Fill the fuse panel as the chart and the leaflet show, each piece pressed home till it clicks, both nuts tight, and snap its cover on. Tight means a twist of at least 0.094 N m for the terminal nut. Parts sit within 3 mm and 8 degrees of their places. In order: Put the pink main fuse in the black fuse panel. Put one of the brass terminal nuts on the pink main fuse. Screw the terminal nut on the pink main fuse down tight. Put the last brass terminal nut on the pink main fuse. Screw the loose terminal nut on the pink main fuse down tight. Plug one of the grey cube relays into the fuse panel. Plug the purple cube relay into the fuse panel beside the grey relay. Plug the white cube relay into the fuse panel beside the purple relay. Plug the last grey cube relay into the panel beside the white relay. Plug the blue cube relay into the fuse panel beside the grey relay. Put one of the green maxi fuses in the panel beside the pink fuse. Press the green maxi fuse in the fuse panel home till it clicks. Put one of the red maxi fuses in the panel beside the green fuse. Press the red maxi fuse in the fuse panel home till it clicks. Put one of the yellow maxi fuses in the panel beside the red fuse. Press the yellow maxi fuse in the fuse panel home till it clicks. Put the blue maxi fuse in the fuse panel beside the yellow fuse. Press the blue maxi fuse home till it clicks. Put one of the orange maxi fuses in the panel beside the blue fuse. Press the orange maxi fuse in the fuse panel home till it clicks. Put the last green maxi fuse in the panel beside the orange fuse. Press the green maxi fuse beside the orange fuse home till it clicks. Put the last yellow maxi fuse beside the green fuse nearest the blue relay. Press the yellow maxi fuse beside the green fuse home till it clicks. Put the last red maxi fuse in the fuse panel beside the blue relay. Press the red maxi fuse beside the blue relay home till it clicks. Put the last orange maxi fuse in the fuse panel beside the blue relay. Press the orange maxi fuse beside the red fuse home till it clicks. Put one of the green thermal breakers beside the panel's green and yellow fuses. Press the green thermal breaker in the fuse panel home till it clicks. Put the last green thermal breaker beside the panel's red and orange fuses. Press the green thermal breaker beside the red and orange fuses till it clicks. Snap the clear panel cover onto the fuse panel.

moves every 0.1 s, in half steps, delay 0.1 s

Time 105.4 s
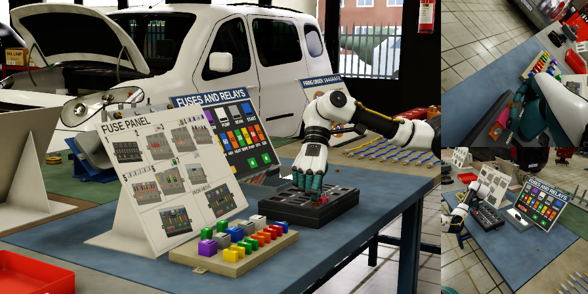C511 R559604597500600500451500413002t517534606i518559608m506543569r490541562l479540556e647573618

R502500501500620500500
R504500501501620502500t502508497i502492496m500501498r500501498l500500498
R504500501501620502500
R506500500502620499500t502509495i502490495m500501498r500501498l500500499
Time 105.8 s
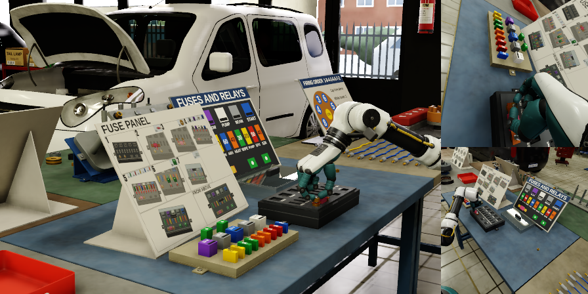C511 R559604597500600499403500477001t517535606i519559608m506544567r490542559l478540554e658582605

R506500500502622499500
R506500498502620499500t501510495i501489494m500500498l500501499
R506500498502620499500t501511494i501488494r500500499
R505500496502620499500
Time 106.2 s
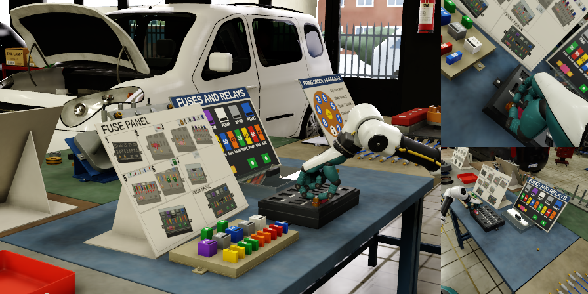C511 R559604597500600499418500557002t518534606i518558608m506545564r490543558l478541553e655578588

R506498498502600499500
R506498498502556499500t502513494m500500499r500501498l501500499
hold
hold
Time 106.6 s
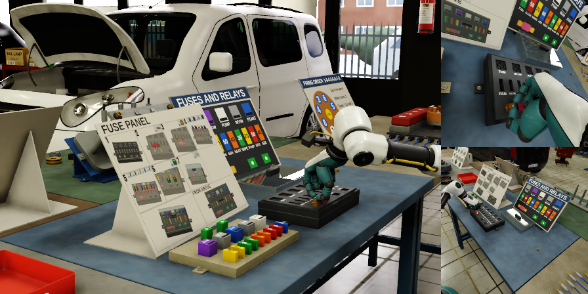C511 R560604597499600500461500592002t518534606i518558608m506545564r490543557l478541552e648571584

hold
R504498499499496498500t500507497i501493497
R504496499499488498500t500501500i500499500
R502494499500450500500t500498500i500502500
